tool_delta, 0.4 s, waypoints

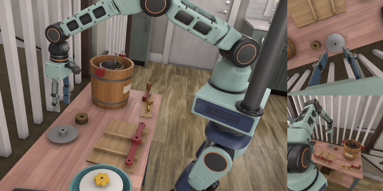R -269 520 836, -1 100 0, -25 0 -97, 60. Base. Camera 685, 5 47 88, 99 -11 0

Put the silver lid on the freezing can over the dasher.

R500502630500501498500 B500500500
